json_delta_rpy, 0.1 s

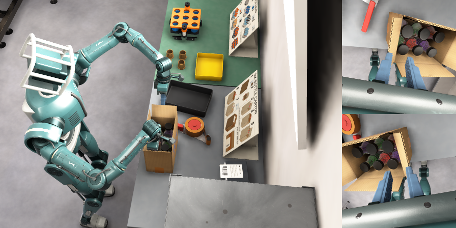R 519 -128 1187, 0 25 -97, -2 -97 -25, 27. L 522 128 1185, -1 -26 -97, -3 -97 26, 26. Base. Camera 723 -1040 2703, -8 58 -81, 99 11 -2

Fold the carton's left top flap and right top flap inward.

{"base": {"forward": 1.0, "left": -0.3, "turn_left": 0.0}}
